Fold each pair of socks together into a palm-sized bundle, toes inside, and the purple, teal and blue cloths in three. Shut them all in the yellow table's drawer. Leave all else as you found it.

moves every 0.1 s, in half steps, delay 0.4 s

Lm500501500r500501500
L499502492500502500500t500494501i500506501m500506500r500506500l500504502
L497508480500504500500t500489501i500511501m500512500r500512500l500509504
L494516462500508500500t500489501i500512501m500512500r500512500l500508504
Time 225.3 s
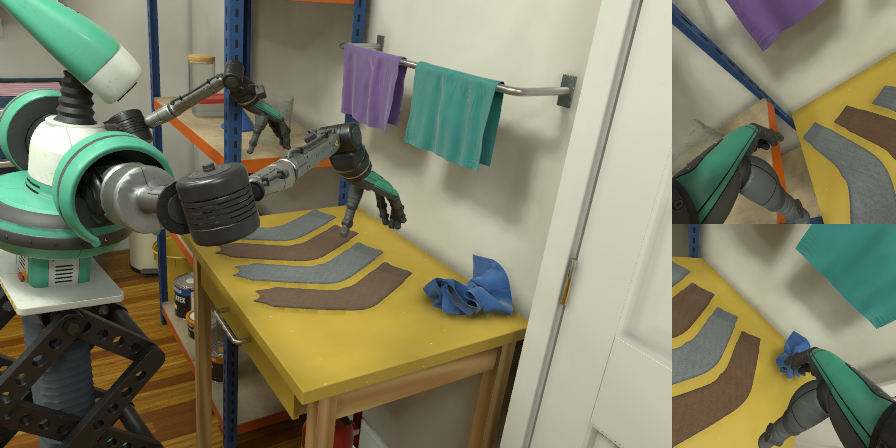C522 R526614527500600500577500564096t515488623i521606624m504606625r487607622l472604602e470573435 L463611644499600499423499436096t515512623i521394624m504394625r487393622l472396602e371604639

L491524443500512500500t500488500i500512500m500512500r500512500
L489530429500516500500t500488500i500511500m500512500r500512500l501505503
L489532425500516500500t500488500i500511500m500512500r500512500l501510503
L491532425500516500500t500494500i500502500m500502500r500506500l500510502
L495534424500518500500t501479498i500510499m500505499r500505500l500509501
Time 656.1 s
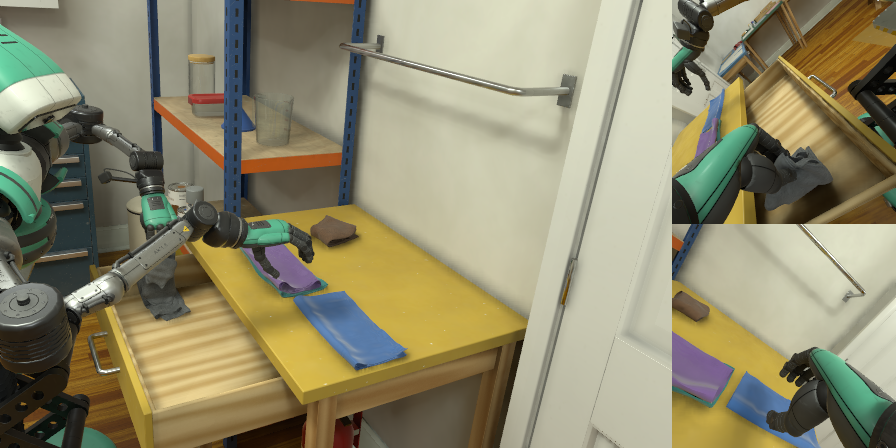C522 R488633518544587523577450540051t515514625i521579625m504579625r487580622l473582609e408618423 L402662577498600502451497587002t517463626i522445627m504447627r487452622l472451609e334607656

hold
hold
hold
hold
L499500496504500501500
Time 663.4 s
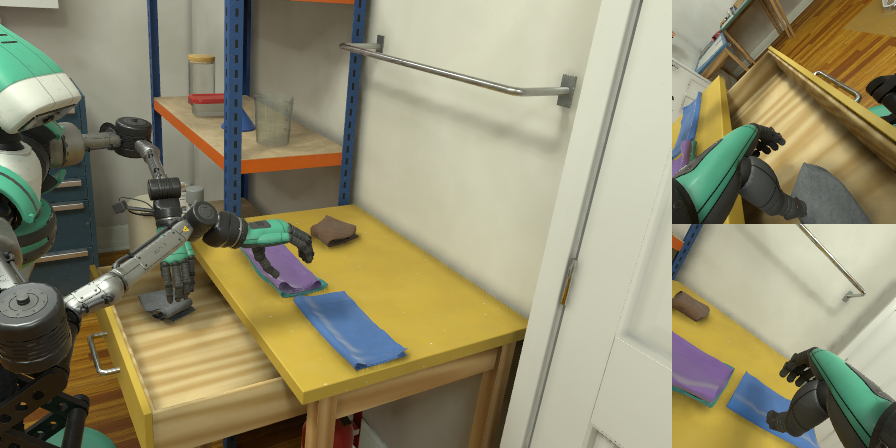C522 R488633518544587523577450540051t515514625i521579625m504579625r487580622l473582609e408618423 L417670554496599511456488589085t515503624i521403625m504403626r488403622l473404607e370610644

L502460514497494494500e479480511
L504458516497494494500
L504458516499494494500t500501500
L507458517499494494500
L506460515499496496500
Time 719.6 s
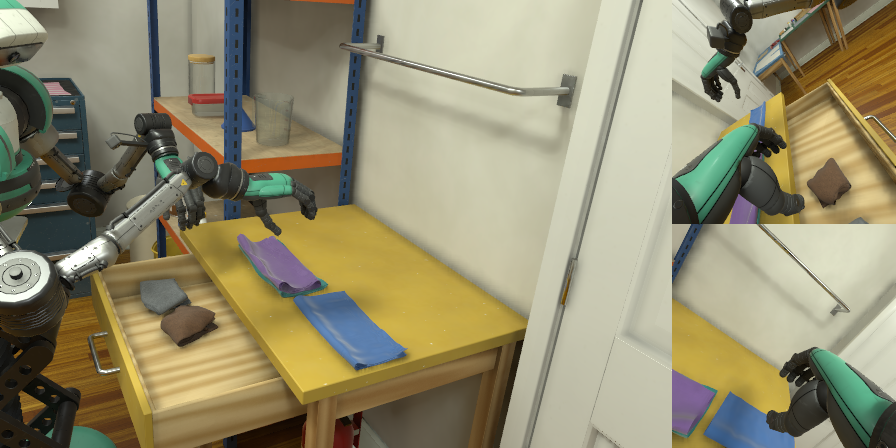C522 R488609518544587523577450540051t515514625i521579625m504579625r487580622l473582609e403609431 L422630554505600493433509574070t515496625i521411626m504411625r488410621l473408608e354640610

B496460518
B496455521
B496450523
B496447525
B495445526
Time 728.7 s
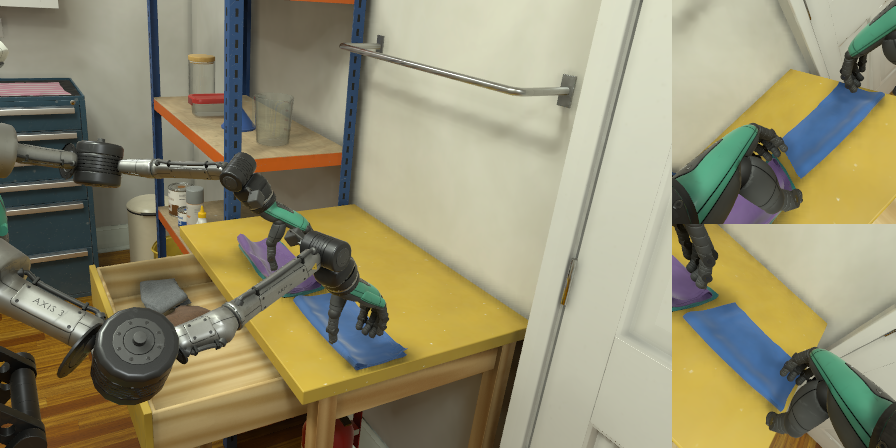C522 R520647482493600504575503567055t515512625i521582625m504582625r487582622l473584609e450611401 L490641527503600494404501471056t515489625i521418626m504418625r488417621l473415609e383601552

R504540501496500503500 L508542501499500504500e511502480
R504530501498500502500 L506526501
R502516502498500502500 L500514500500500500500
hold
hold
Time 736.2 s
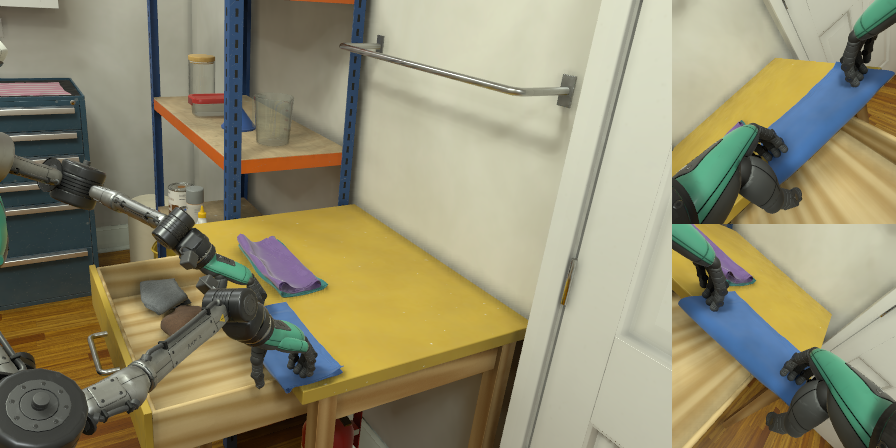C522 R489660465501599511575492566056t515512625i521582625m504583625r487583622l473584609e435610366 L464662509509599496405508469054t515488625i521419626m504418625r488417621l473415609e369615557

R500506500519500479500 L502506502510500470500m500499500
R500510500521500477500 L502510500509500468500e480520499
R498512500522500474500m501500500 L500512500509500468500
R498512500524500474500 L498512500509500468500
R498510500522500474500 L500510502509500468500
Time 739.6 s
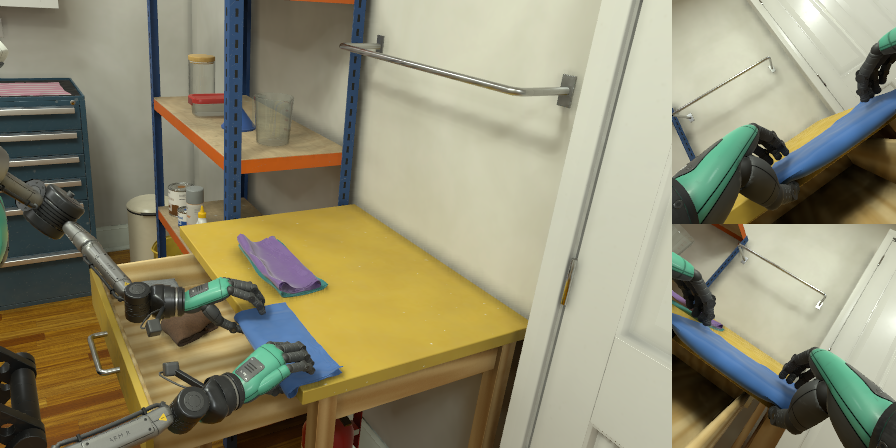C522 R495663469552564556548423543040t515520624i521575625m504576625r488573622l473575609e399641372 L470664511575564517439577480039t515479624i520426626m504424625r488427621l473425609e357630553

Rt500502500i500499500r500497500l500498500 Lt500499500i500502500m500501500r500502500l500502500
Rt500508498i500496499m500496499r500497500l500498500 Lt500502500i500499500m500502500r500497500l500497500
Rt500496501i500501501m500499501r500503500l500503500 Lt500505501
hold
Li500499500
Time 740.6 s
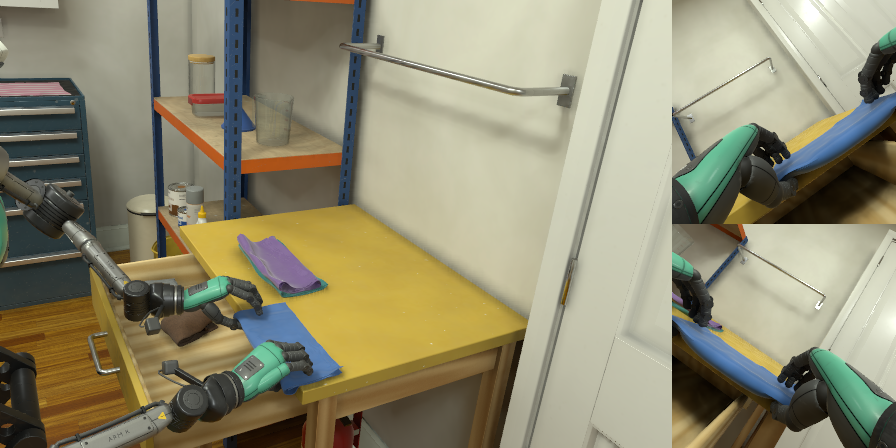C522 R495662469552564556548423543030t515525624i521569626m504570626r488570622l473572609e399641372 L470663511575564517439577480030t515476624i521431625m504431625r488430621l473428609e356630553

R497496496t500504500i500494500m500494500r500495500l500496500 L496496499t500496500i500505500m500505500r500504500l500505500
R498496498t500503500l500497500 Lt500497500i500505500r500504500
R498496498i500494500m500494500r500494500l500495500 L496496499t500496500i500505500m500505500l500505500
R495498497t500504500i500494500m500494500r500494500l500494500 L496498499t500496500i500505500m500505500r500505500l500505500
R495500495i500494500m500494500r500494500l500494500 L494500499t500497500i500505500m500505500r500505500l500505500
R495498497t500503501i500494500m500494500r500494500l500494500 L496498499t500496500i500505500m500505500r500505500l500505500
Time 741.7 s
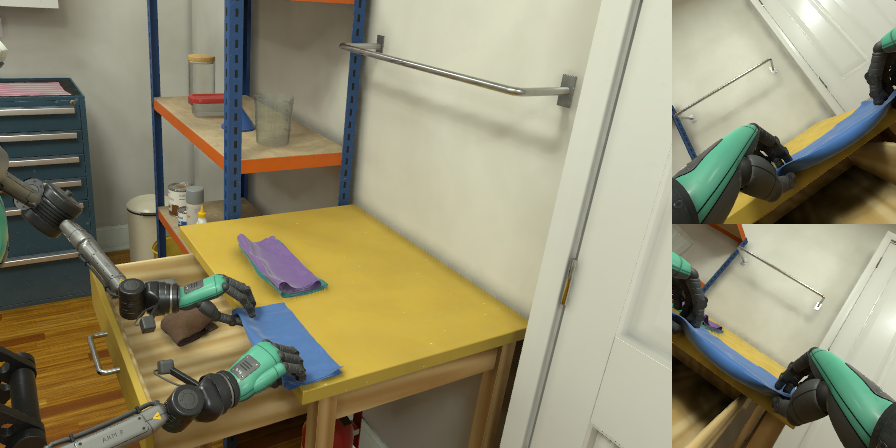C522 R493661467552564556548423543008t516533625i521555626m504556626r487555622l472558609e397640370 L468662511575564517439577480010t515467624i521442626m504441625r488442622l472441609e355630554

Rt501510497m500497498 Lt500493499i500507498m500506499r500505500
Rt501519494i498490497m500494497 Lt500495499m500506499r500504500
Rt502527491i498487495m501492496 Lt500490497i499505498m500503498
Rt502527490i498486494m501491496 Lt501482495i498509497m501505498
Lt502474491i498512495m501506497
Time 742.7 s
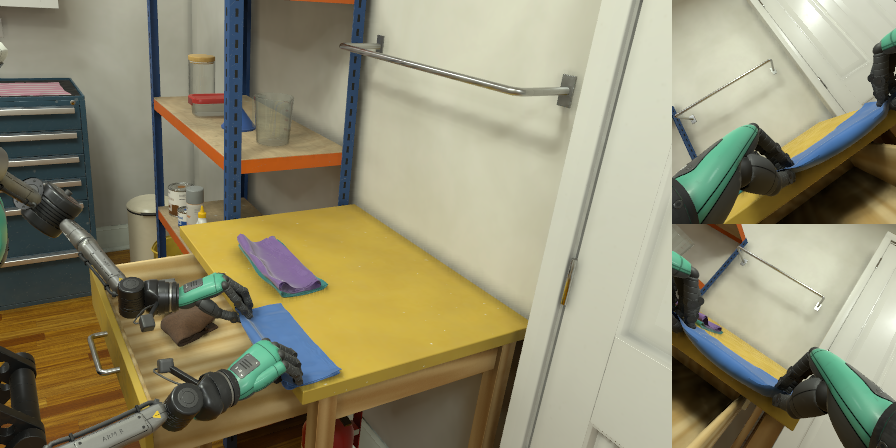C522 R493660467552564556548423543000t515536626i521551626m505552627r487547622l472549610e398640370 L468661511575564517439577480000t515464626i521449626m504448626r487452622l472451610e355630554

R500486500 L500490502501500504500
R498476500497500505500 L498478502499500506500e504486512
R496468503495500507500 L496468501497500509500e504482516
R491464505493500507500e549450462 L490462503498500510500e499480518
R487464508491500509500e551446464 L487464508496500511500e495480519
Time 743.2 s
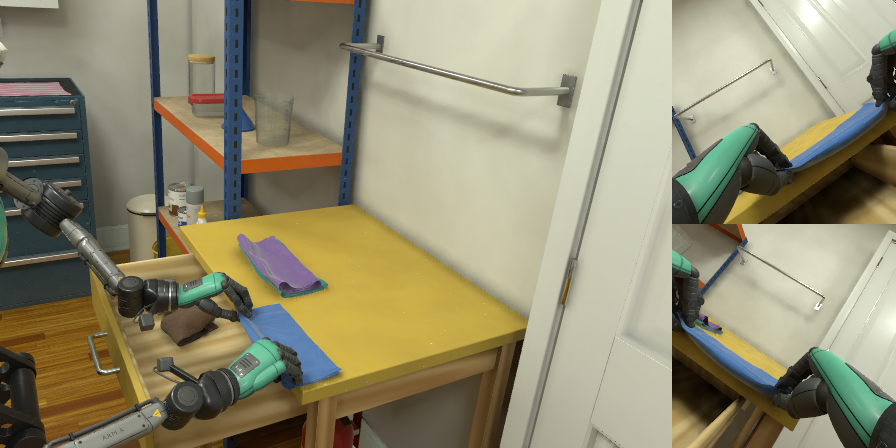C522 R493659467552565556548424543000t515536626i521551626m505552627r487547622l472549610e398639369 L468661510575564516438576480000t513464625i517450625m504448626r488453622l472451610e355629554

R484464513491500509500e550446472 L486466512496500511500
R482468515491500509500e548452481 L482470515496500513500
R480472517491500509500e542458486 L480470517498500512500
R481474519491500509500 L479472519498500512500
R479474521491500509500 L477476522496500511500
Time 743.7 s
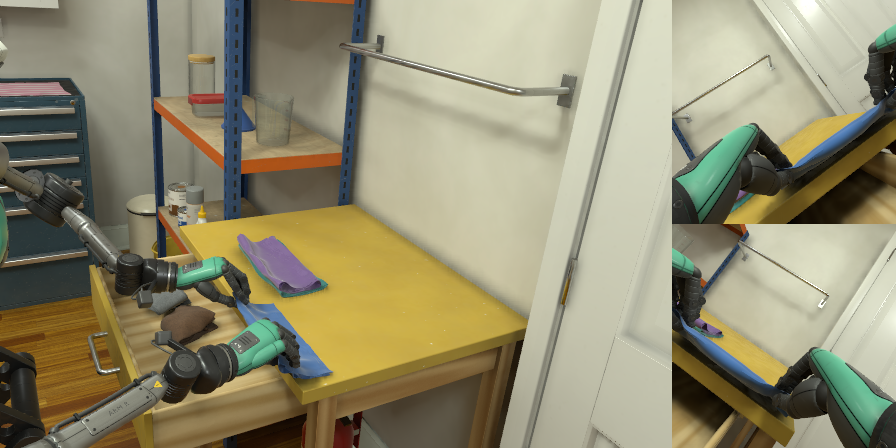C522 R491651468547571552553430547000t515536626i521551626m505552627r487547622l472549610e408630361 L466653512569571514432570478000t513464625i517450625m504448626r488453622l472451610e355625558

R475478522493500509500 L475478522496500511500
R473482522493498507500 L475482522498500510500
R473486522493498507500 L473486524498500510500
R473492524493500507500 L473492524497500509500
R471496525495500507500 L471496525497500507500
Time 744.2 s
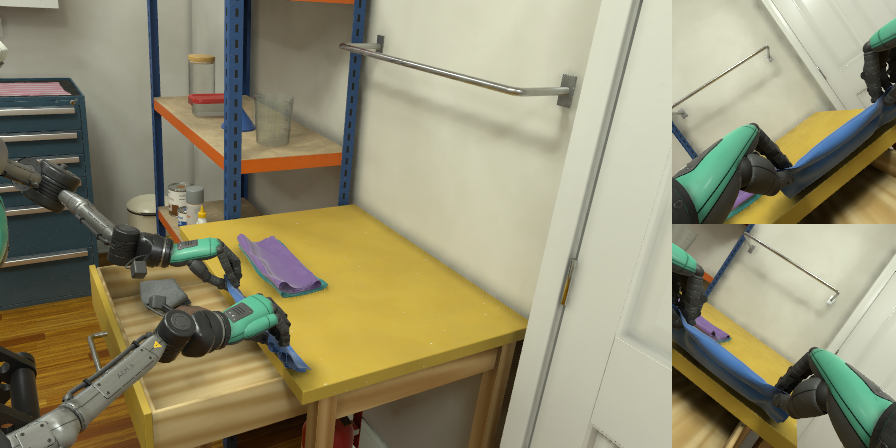C522 R485645473541578546559438552000t515536626i521551626m505552627r487547622l472549610e419620359 L460646516561578512425562476000t513464625i517450625m504448626r488453622l472451610e351619564

R469500525495500505500 L469500525499500506500
R469500525495500505500 L469502525499500506500
R471502523497500505500 L471502525499500506500e470478517
R475502522497500505500 L475504524499500506500e474478514
R479508519 L479510519499500504500e475484510
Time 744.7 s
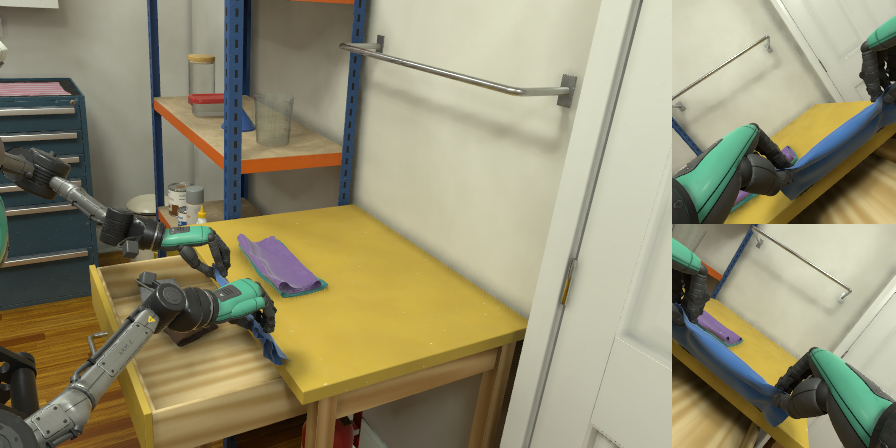C522 R478643479536583542563445555000t515536626i521551626m505552627r487547622l472549610e423620362 L453644522555583510421555474000t513464625i517450625m504448626r488453622l472451610e344614569

R483516519498500502500 L481518519499500504500
R486526516 L484526517
R488530512 L488530514
R491526507498500500500 L491526509
R495520505 L495518507500500502500
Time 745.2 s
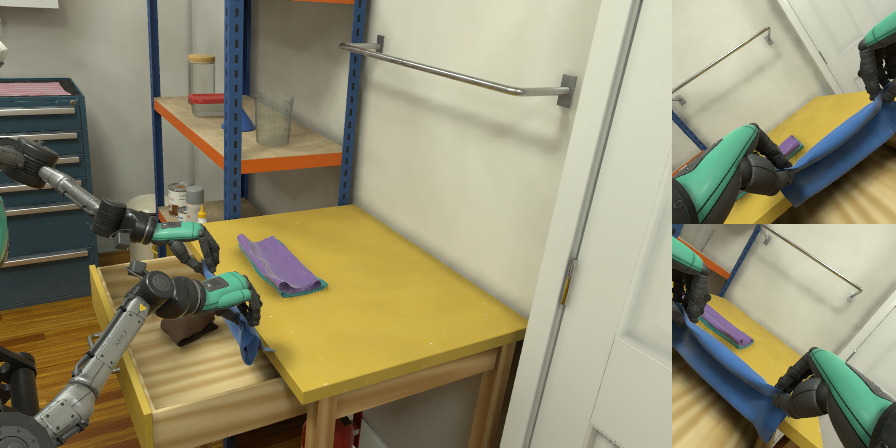C522 R471644485533586539564449557000t515536626i521551626m505552627r487547622l472549610e424625368 L446646528551586509418551474000t513464625i517450625m504448626r488453622l472451610e336610573

R498510502 L499510504
hold
hold
hold
hold
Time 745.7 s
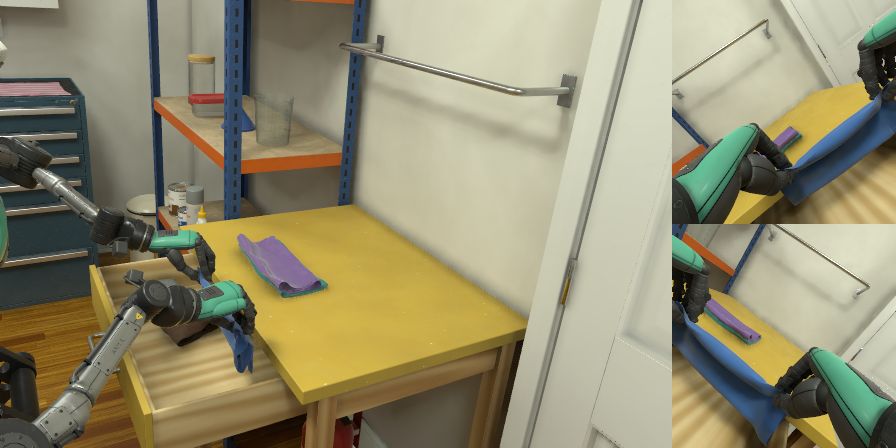C522 R468651488533586538565450557000t515536626i521551626m505552627r487547622l472549610e421630371 L443652531550586509418550474000t513464625i517450625m504448626r488453622l472451610e332610573

hold
hold
hold
hold
hold
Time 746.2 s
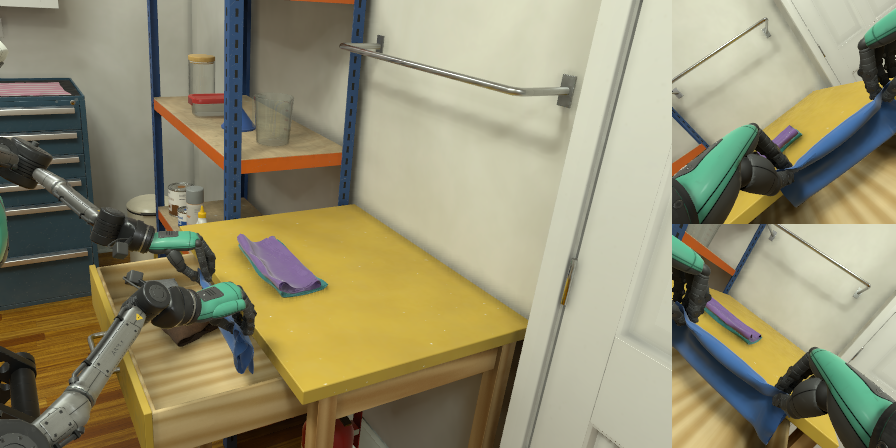C522 R468651488533586538565450557000t515536626i521551626m505552627r487547622l472549610e421630371 L443653531550586509417550474000t513464625i517450625m504448626r488453622l472451610e332610573

hold
hold
hold
hold
hold
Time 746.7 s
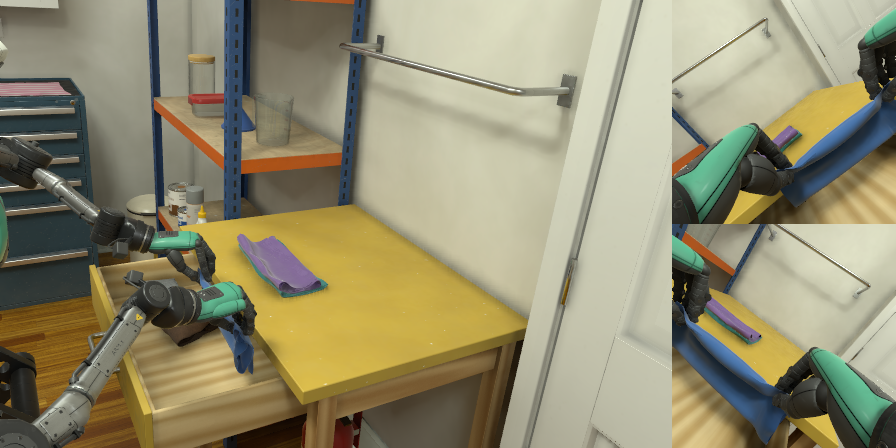C522 R468651488533586538565450557000t515536626i521551626m505552627r487547622l472549610e421630371 L443653531550586509417550474000t513464625i517450625m504448626r488453622l472451610e332610573

hold
R500504500 L500504500500500498500
R502510502502500498500 L500510502499500496500
R502520502501502496500 L503518504499500494500
R502526502503502493500 L503524506499502494500
R502530502503502491500 L503530504499502492500
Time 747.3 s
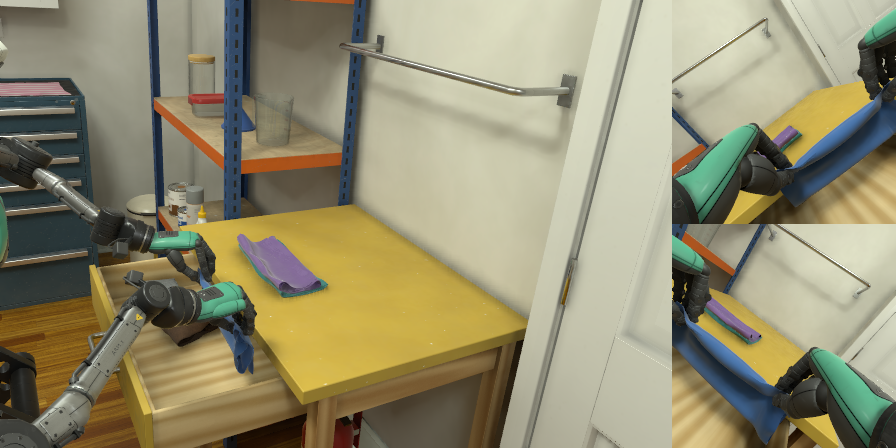C522 R468651488533586538565450557000t515536626i521551626m505552627r487547622l472549610e421630371 L443653531550586509417550474000t513464625i517450625m504448626r488453622l472451610e332610573

R503532504503502491500e483514505 L503532504501502492500
R503532504503500491500e483514505 L503532504501502492500
R504530501505500493500 L505530503501500492500
R506530501507500493500 L505532503503500491500
R507530503507500493500 L505530503502500490500
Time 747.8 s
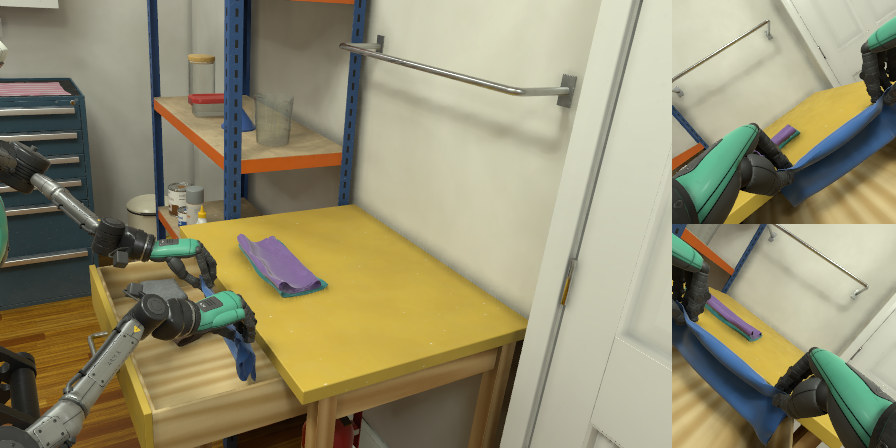C522 R469655488536585539564447556000t515536626i521551626m505552627r487547622l472549610e417633372 L444657531553584508419553474000t513464625i517450625m504448626r488453622l472451610e331613572

R505532503507500493500 L505532503502500490500e502516490
R506532501505502493500 L505532503503500491500
R502532500503500495500 L505530503
R500532500502500498500 L500532502
R500530498500500500500 L498532500
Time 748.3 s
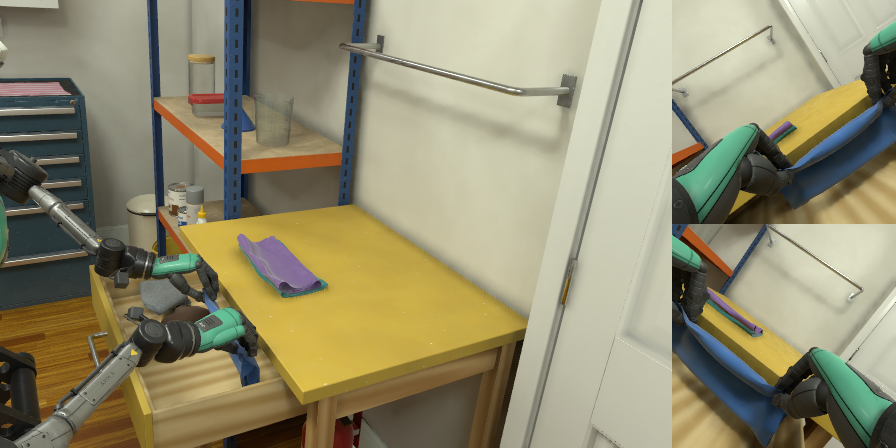C522 R471664489542580543559440553000t515536626i521551626m505552627r487547622l472549610e411638373 L446666532561579508424561475000t513464625i517450625m504448626r488453622l472451610e330618569

R496532499496500503500 L496530499499500504500
R493528497495500505500 L493526497497500507500
R491522495493500507500 L491522495498500510500
R487516492490500512500 L487518492496500515500
R482512489488500514500 L482514489494500517500
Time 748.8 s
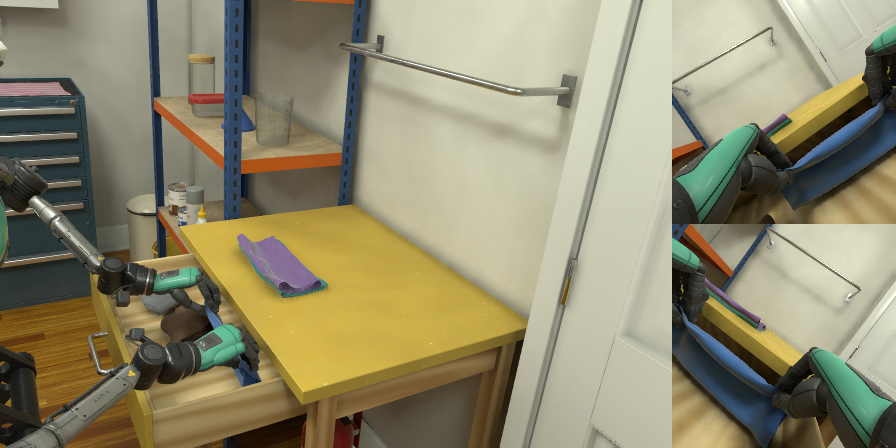C522 R472672490545577545557436551000t515536626i521551626m505552627r487547622l472549610e404642377 L447673533564577509427564476000t513464625i517450625m504448626r488453622l472451610e331622566

R480510489486500516500 L480512489495500519500
R480510489486500514500 L480510487495500519500
R478510487486500514500e526482488 L478510487495500519500
R476510485488500514500e523484488 L476510487495500519500
R476508487488500514500 L476508487494500517500
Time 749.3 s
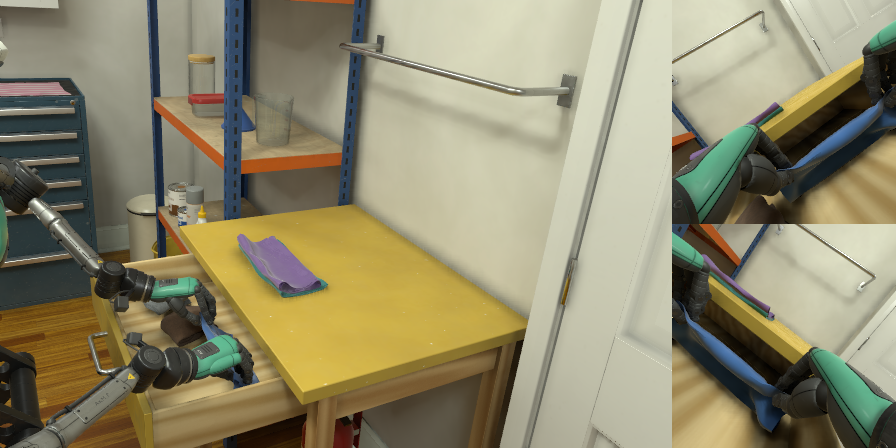C522 R468679488538583539562445556000t515536626i521551626m505552627r487547622l472549610e407640375 L443680531555583507421555474000t513464625i517450625m504448626r488453622l472451610e331622566

R478508487488500514500 L478508487494500517500e505486509
R478508489488500514500 L480508489494500517500
R480508489488500514500 L480506489495500519500
R482506489488500514500 L480506489495500519500
R480506489488500514500 L480506489494500517500
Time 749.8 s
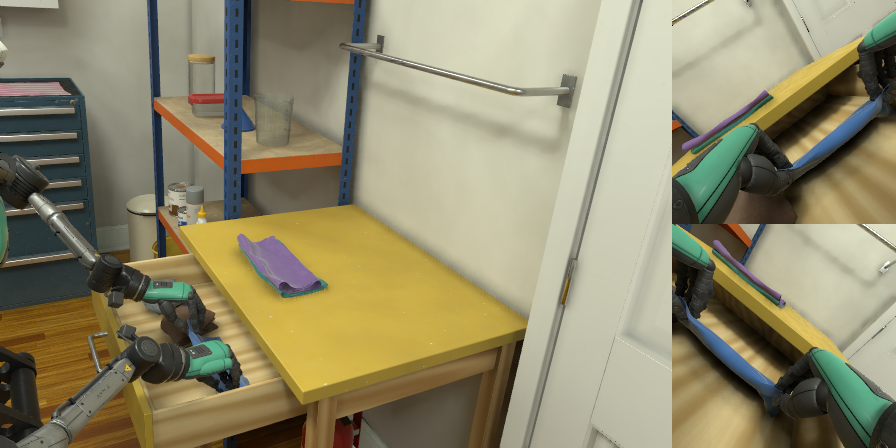C522 R462682484527592529569460561000t515536626i521551626m505552627r487547622l472549610e412636372 L437683527541591502413540472000t513464625i517450625m504448626r488453622l472451610e331620568

R480506489486500514500 L480506491494500517500
R482504489486500514500 L480506491495500519500
R484506490488500512500 L482506491495500519500
R484506490490500512500 L484506490494500517500
R487504492491500509500 L487504492496500513500
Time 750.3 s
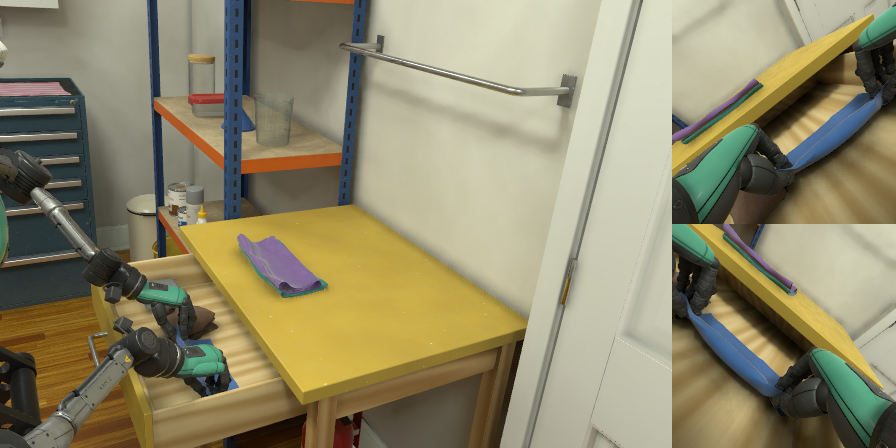C522 R457684481516597520572474564000t515536626i521551626m505552627r487547622l472549610e416634372 L432685524527596498408526470000t513464625i517450625m504448626r488453622l472451610e333617569

R491502493493500507500 L491504495497500509500
L496502499
hold
R502500500
hold
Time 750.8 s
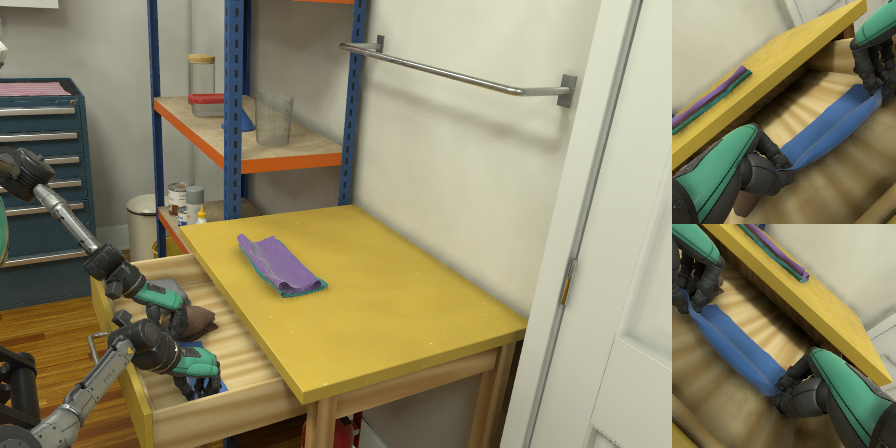C522 R451686478505599509575491566000t515537626i521551626m505552627r487547622l472549610e418634373 L426687521512599493405509469000t513464625i517450625m504449626r488453622l472451610e334616570

L500500500
R500504498 L498504500
R497508496t502525490 L496508499
R497510496t501518493i499492497m500496497r500504501l499504500 L496510499t504482493i503508497m500502497r500496500l499496500
R498508498t500511496i500497498m500498497r500504500l499505500 L498508498t503489497i503503499m500501498r500495500l500495500
R498504498t500499499i500509501m500506499r500511500l499510500 L498504500t502501499i503490501m500493499r500492500l499489501
Rt500492499i500512499m500513499r500514500l500515500 L498500498t501507499i501484500m500486500r500483501l500483500
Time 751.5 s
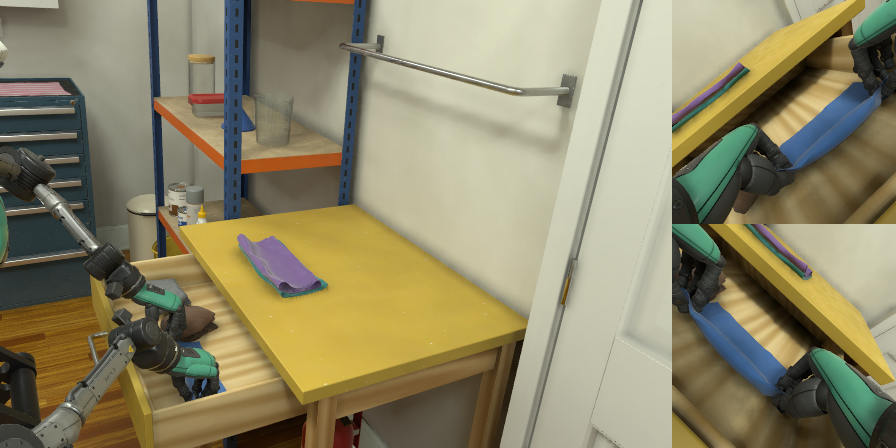C522 R451686478503600508575493566000t515537626i521551626m505552627r487547622l472549610e418634373 L426688521510599492405507469000t513464625i517450625m504449626r488453622l472451610e334616570

R498500498t500484499i499522499m500517498r500518500l501518500 Lt500515499i500477498m500479500r500481500
Rt500480499i500520498m500517499r500518500l500517500 L498498498t500520499i500477498m500481500r500479500l501486500
R498498500t500481500i500518500m500518500r500518500l500515500 Lt500519500i500481500m500482500r500487500l500483500
R498498500498500502500t500483500i500515500m500518501r500514500l500518499 L498500498500500502500t500518500i500484501m500484500r500486500l500479499
R498498498t500483500i500515500m500518500r500519500l501517498 L498500498t500517500i500485501m500483500r500484500l500479497
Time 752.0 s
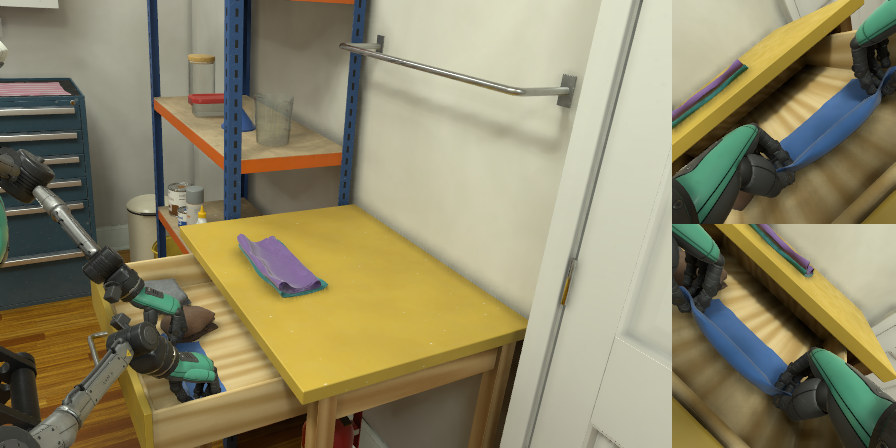C522 R450688477503600507575493566007t515536624i521558626m504558626r487557622l471559610e417634373 L425690521510599492405507469007t515465625i521443626m504442625r488444622l471440610e334617570

R498500498t500487500i500512500m500513500r500515500l501513498 Lr500484499
R498500498 L498498498t500507500l501494498
Rl500503499 L498498498498500500500
R498498498 Lr500498500
R498498498 L498500500500500502500
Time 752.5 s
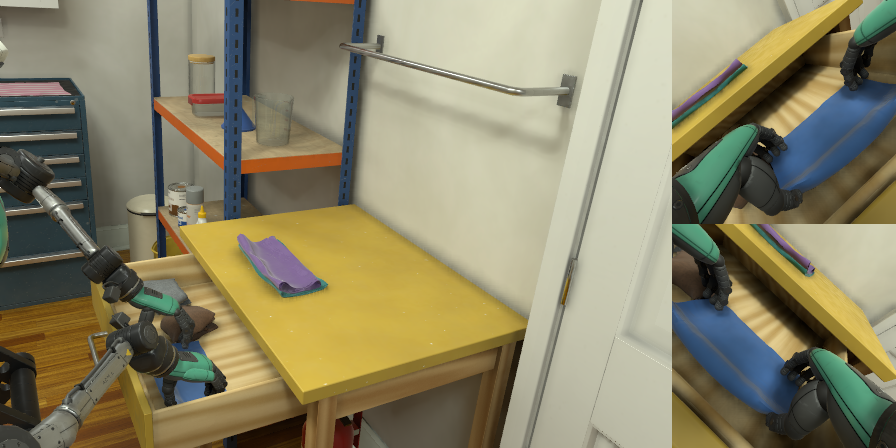C522 R449688477502600507575494566058t515511624i521584625m504583625r487580622l472584610e417634373 L424690520509599492405506469059t515490624i521415625m504416625r487420622l472415610e334617570

R498498498498500502500 L498498498
hold
R498498500 L498498498
L498500498498500500500
L498500500498500502500
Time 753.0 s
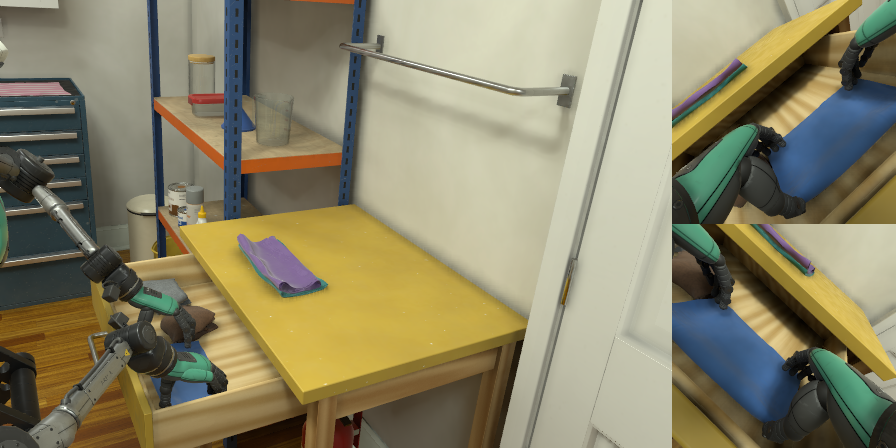C522 R449688477502600507575494566078t515500624i521593625m504593625r487594622l473593608e417634372 L424690520508599492405506469077t515500624i521407626m504407625r487406621l472405607e334617570

hold
hold
R500498500498500500500
hold
hold
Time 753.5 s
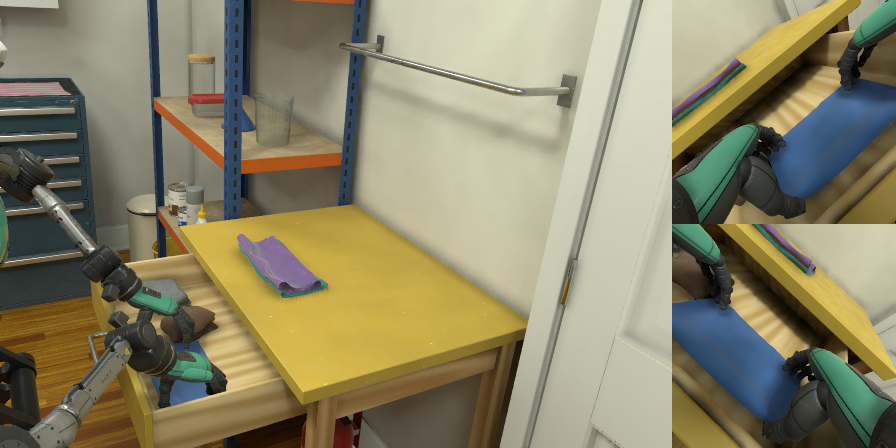C522 R448688477501600506575495566078t515500624i521593625m504593625r487594622l473593608e417634373 L423689520508599491405505469077t515500624i521407626m504407625r487406622l472405607e334616570

R498500498500500502500
hold
R500500500
hold
R500498500t500499500i500501500m500501500r500501500l499503499 L500496500t500501500i500498500m500499500r500499500l500499500
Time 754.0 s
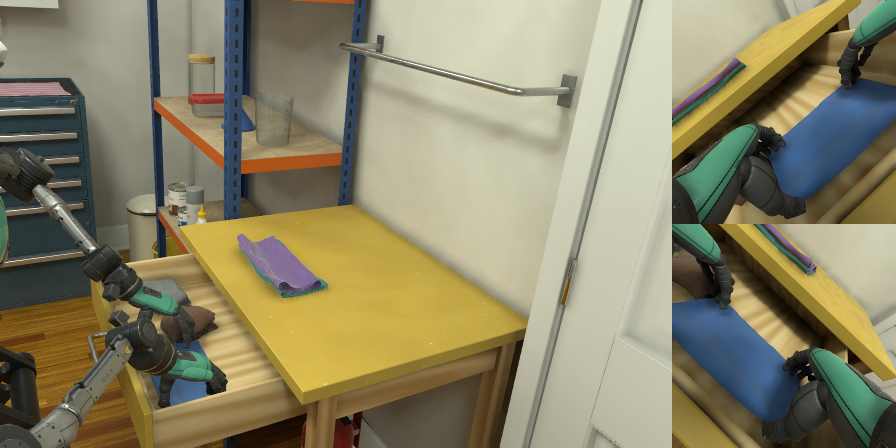C522 R448688477501600505575496566078t515500624i521593625m504593625r487594622l473593608e418634373 L423689520507599491405504469077t515500624i521407626m504407625r487406622l472405607e334616570

R500490500 L500488500500500502500
R502476500 L500476500502500502500i500499500
R504458501502500502500l500501500 L502460502m500499500e505480509
R505444503t500503500i500498500m500498500r500498500l500498501 L505444503502500500500t500497500i500502500m500502500r500502500l500501500
R503436508504500499500t500507501i500497500 L503436508502500498500t500496500i500501500m500501500
R504434514505500495500t500502500i500498500r500499500l500499500e521490505 L502434512503500495500t500489501i500504500m500503500r500502500
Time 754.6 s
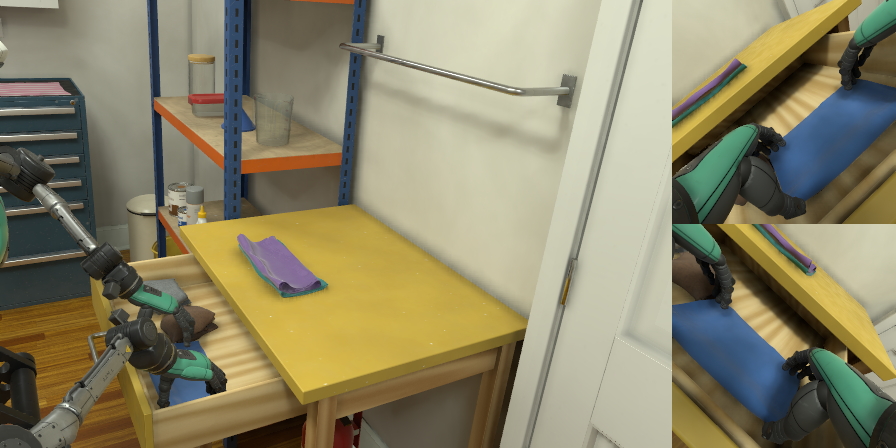C522 R448686477500600505575496566080t515499624i521594625m504594625r487594622l472596607e418634373 L423688520506599492405504469079t515501624i521406626m504406625r487405622l472405607e334616570

R503434518505500495500r500499500l500499500e520494511 L503434518503500493500t500498500i500501500m500501500
R505436519503500495500t500501500i500497500m500497500r500498500l500498501 L503436520501500494500t500499500i500501500m500503500r500503500l499500500
R508440525t500503500i500498500m500499500r500496500l500499501 L508438525501500496500m500501500r500504500
R509444531502500498500t500510500i500495500m500497500 L508444529t500493500i500504500m500502500
R512444539t500502500i500499500m500499500 L512444537500500498500t500499500i500503500m500502500
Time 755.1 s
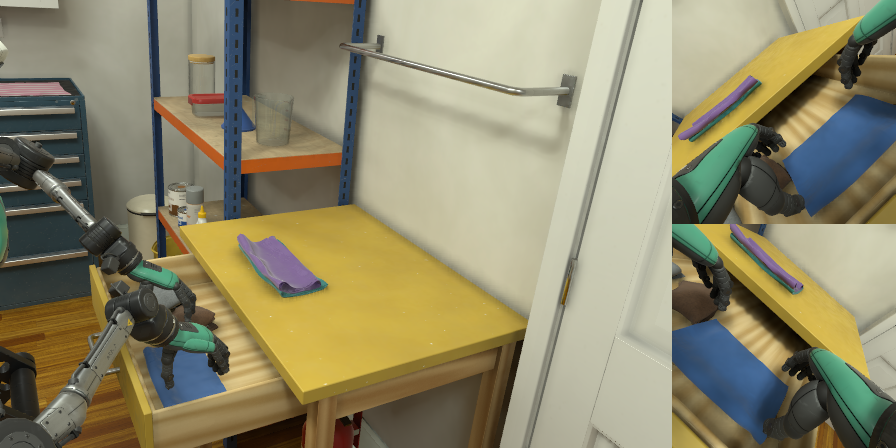C522 R449673478501600508575494566074t515504625i521592625m504592625r487593622l472594608e421631372 L424674521508599494405506469074t515496625i521407626m504407625r487407622l473409609e333610573

R513446543t500508500i500494500m500496500 L513446543500500498500t500494500i500503500m500503500
R515448548t500497500i500501500m500499500 L513450549t500503500m500501500
R516452550502500498500t500501500i500498500m500498500r500498500l500496501 L516452550t500499500i500502500m500502500r500503500l499500500
R518460552t500501500i500499500r500496500 L518460552i500501500m500501500r500504500l500501500
R518468552t500509500i500495500m500498500 L520466552t501492500i500503500m500502500e493474505
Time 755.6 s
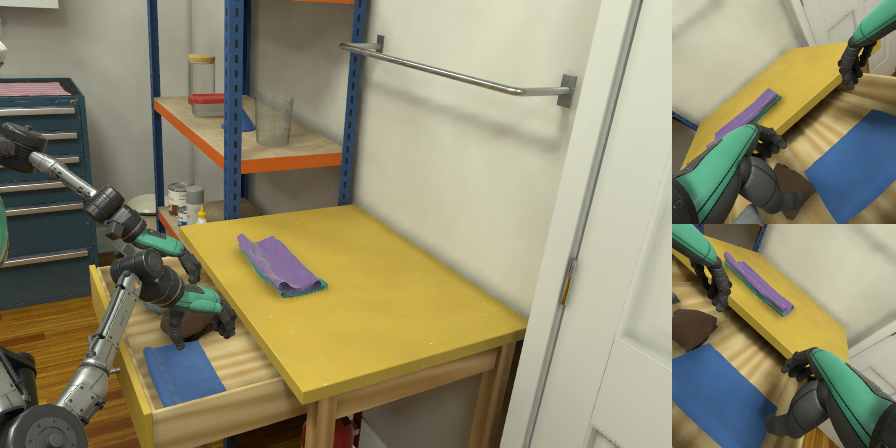C522 R452656487504599510575490566066t515508624i521588625m504589625r487589622l473591609e426633381 L427657530512599495405510469066t515492625i521411626m504411625r487411621l473412609e329602576

R520472554t500501500i500499500m500499500l500499500 L522472553t500499500i500503500m500503500e495476505
R523474555498498502500t500507500i500496500m500497500 L523474555t500494500i500504500
R525478559t500495500i500501500 L525478557500500502500t500503500i500501500
R527480561498500502500t500496500 L527478561499500504500
R529482560498502502500 L529480560499500504500
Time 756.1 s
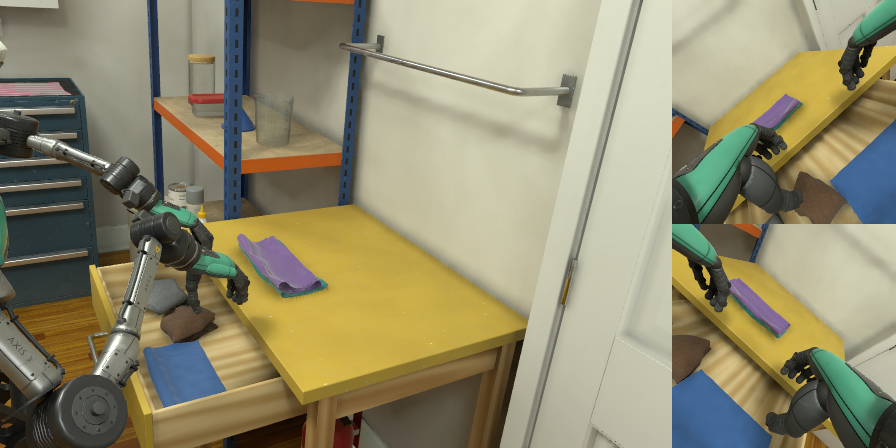C522 R456645500504599511575489566057t515513625i521584625m504587625r487585622l473587610e433634398 L431647543512599495405510469060t515488625i521414626m504413625r488415621l474416611e326595578

R530484562497500505500 L530484562499500504500
R532488562 L531486560499500504500
R531490560498500502500t500502500i500497500m500498500r500497500l500498500 L531490560499500504500t500499500i500502500m500503500r500503500l499495499
R533496556496500503500t500504500m500499500 L533496558499500506500t500498500i500501500m500501500l499499499
R532502554497500505500t500501500i500498500m500498500r500498500 L533502558501500506500t500491499i500505500m500502500l499500499
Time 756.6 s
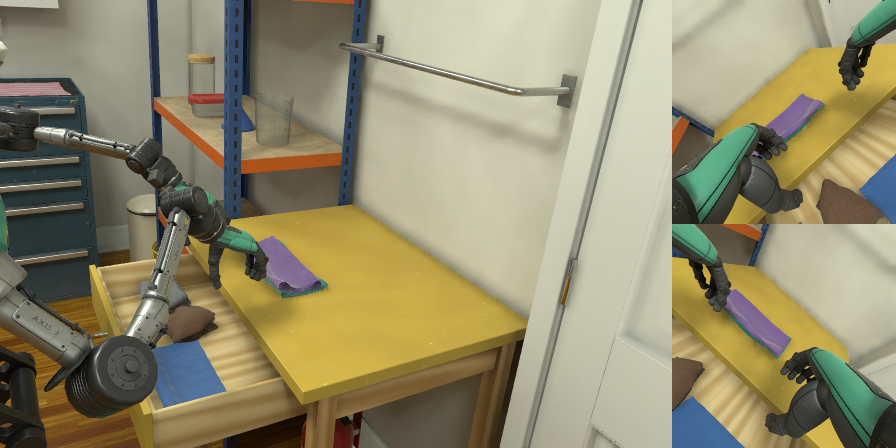C522 R463640515502600509575493566060t515510625i521584625m504584625r487585622l473587609e437630416 L438641558509599494405507469059t515490625i521416626m504415625r488415622l474416611e328592578

R534508553497500505500t500505500i500497500m500498500 L535508555501500506500t500500499i500501500l499500499
R536512553499502506500t500500499i500499500m500499500 L535512555499498506500t500493500i500505500m500504500l499499498
R536518551499502506500t500499500i500501500 L534518553499498506500t500503500i500499500m500501500l499497498e544502493
R535522547497500507500t500498500i500501500 L533522548501500506500e547500493
R528518536i500501500 L526518537501500506500
